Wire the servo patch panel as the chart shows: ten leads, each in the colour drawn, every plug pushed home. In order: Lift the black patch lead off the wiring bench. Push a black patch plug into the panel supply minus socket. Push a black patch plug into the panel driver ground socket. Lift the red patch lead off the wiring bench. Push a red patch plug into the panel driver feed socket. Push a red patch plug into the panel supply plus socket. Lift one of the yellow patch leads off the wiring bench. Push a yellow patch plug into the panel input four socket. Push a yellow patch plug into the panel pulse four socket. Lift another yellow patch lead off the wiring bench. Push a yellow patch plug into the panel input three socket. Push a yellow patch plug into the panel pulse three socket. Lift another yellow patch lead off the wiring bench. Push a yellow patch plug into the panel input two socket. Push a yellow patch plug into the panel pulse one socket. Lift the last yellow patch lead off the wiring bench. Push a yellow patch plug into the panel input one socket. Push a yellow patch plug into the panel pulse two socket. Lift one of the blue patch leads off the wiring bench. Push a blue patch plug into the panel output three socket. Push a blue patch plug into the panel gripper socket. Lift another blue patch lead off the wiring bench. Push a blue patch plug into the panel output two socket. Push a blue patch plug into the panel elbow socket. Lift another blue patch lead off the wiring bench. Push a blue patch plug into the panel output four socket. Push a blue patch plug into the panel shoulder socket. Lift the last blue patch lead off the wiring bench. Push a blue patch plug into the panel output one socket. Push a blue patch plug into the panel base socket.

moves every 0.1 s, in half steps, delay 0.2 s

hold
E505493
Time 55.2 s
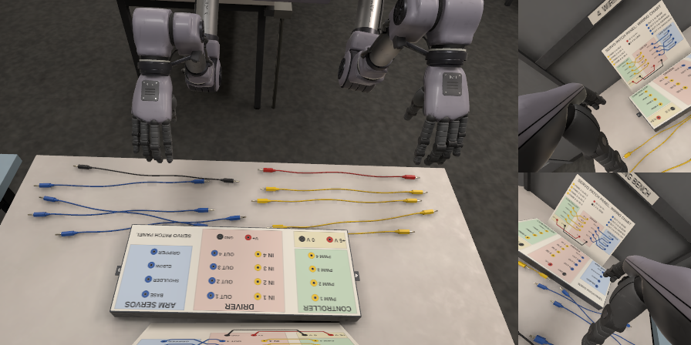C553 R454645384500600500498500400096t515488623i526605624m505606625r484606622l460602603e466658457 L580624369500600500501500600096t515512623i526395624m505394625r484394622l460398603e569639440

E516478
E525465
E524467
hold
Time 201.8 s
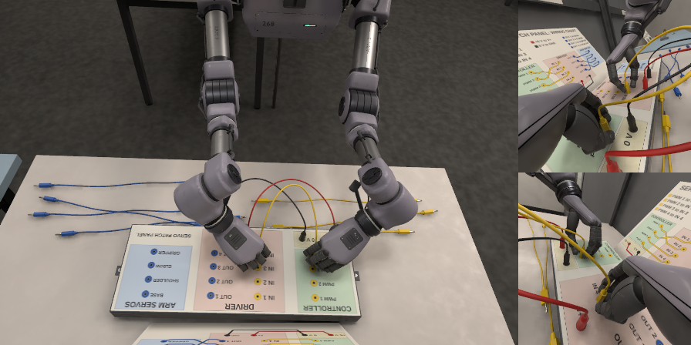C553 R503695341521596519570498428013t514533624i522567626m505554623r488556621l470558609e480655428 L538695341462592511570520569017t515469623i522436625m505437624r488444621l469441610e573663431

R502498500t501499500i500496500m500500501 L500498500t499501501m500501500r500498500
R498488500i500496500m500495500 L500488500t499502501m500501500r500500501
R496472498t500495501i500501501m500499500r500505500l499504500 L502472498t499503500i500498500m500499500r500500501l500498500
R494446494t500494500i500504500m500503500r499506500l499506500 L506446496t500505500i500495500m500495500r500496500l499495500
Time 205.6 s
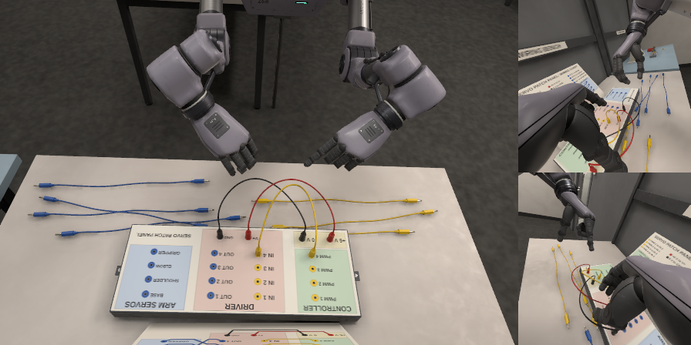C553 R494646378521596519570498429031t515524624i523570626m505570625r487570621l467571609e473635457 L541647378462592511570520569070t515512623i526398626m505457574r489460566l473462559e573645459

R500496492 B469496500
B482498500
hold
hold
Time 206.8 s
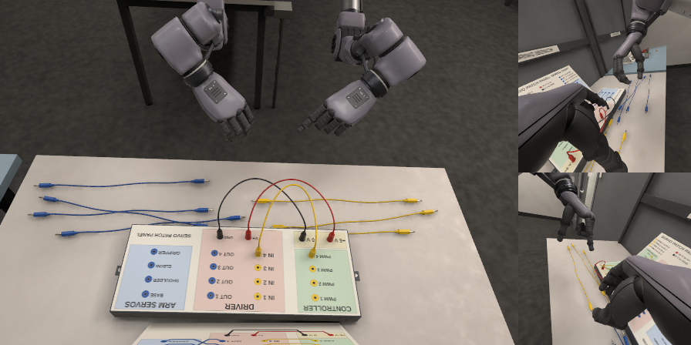C553 R492646399521596519570498429031t515524624i523570626m505570625r487570621l467571609e471635478 L539647398462592511569520569070t515512623i526398626m505457574r489460566l473462559e571645479

R500504500 L512514496504492496500t500491501i500502500
R502510498 L524526494508484492500t500489501i499506500
R502514498 L534536492512476488500t500488501i499509500
R502516500 L542540492512472486500i499510499
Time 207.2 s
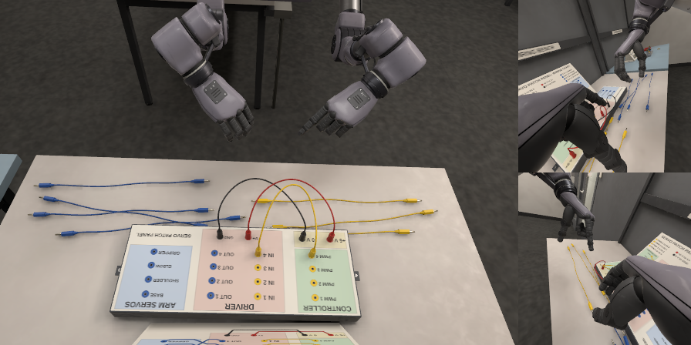C553 R492647399521596519570498429031t515524624i523570626m505570625r487570621l467571609e471635478 L540648398463592511568518571066t515509624i525399626m505457574r489460566l473462559e571646480

R502516498500498500500 L548544492512470484500t500496499i499510494
R504518498 L550544494512468484500t500499496i499510489
R504518498 L552542494512466484500t500495492i499509486
R502520498500500498500 L556540496510466484500t500492488i499509490
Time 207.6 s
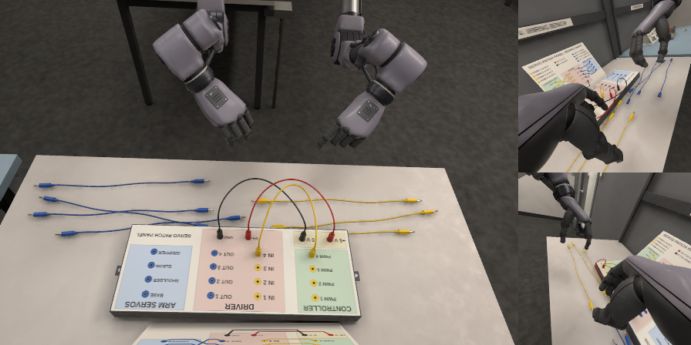C553 R492650399521596519571498429031t515524624i523570626m505570625r487570621l467571609e471636478 L549657396470594513553505585046t515496625i524413624m505457574r489460566l473462559e571649481

R502522498 L558540498508466482500t500491486i499509495
R502524498500498500500 L560538498506466482500t500491490i499510498
R504526498 L560536498504468484500t500490495i499506499
R504528498 L566536498502466484500t500489499i499505500
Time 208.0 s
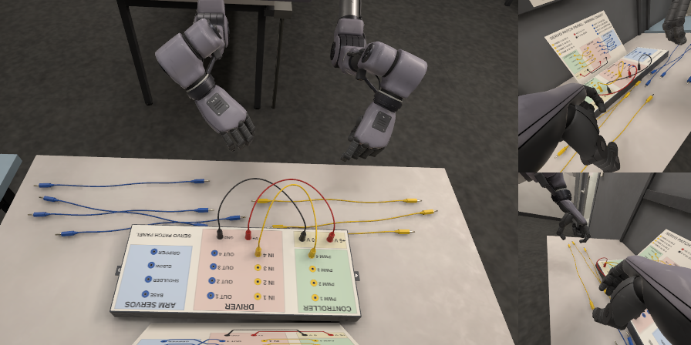C553 R493655398522596519571498429031t515524624i523570626m505570625r487570621l467571609e471638479 L562666395478597514529493596031t515487613i523425610m505457574r489460566l473462559e572654483

R504530498 L570534498500466484500t500494500i500504500
R504534500500498498500 L576532498498466482500
R506540500 L580532498496466482500
R506550500500498500500 L590532496490468482500t500499500
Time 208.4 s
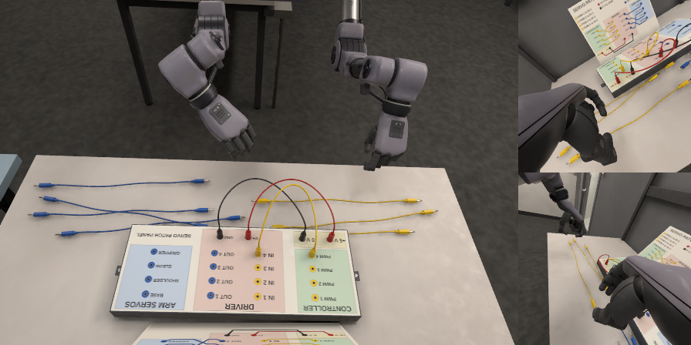C553 R494661398521596519571498430031t515524624i523570626m505570625r487570621l467571609e472640479 L577674395486598511503489599016t515476609i523433610m505457574r489460566l473462559e574658485

R508556500500498500500 L594532494488474482500
R508560502 L592542490488484486500t500498500
R506556502500498500500 L582556486490492492500t500500499i500501499
R506546502 L572568490t500497499i500504499m500500498r500499499l500500499
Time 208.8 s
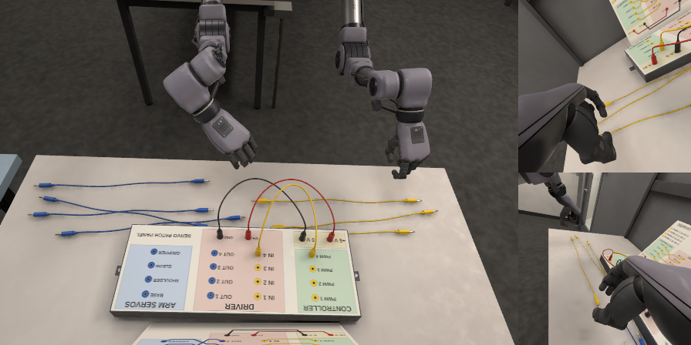C553 R495671398522595520573498431031t515524624i523570626m505570625r487570621l467571609e472644481 L597681393497600503478497597014t516475609i523435609m505457574r489460566l473462559e580664488

R504532502 L560568496500500500500t500500499i500500501m500499500r500499500l500501500
R502522502 L542554498t500497500i500502500m500500499
R502514502 L524534500t500500501i500498501m500500501r500500501l500500501
R500506500500498500500 L510514500
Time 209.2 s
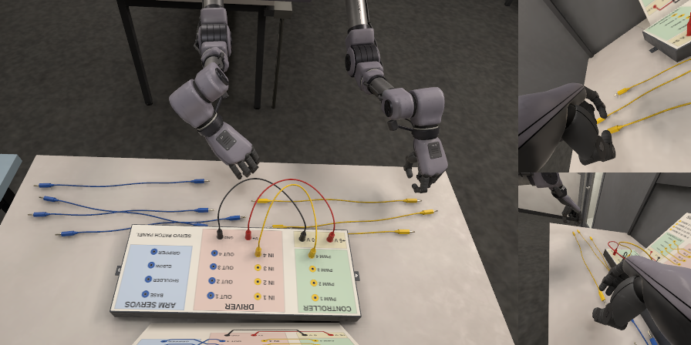C553 R497681398522595520573498432031t515524624i523570626m505570625r487570621l467571609e473648482 L613695391500600499475501597011t516473608i522437609m505457573r489460565l473462559e589666491

L502504500
Li500499500
hold
hold
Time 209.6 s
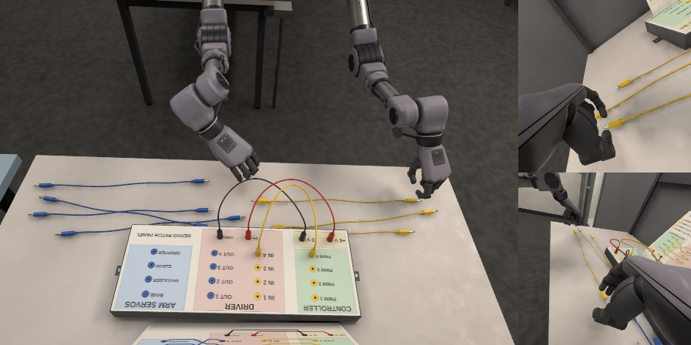C553 R497683398522595520574498433031t515524624i523570626m505570625r487570621l467571609e473648482 L616699391500600499475501597011t516473609i522435610m505457574r489460566l473462560e591666491

L500504498
L498508494
L498512486500498500500
L498520482500496500500
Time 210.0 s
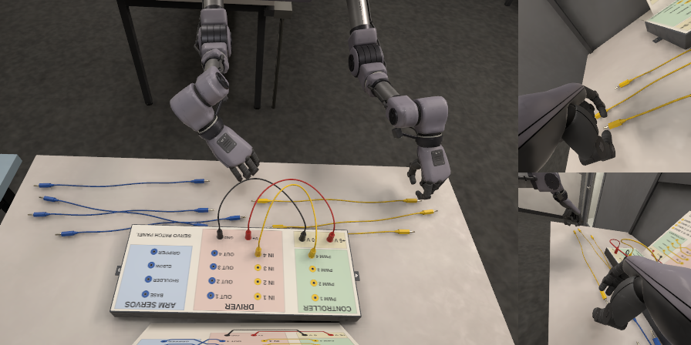C553 R497683398522595520574498433031t515524624i523570626m505570625r487570621l467571609e473648482 L616700390500600499475501597012t516473609i523435610m505457574r489460566l473462560e591666491

L498526486500496500500
L498532490
L500532496500498500500
L502528498
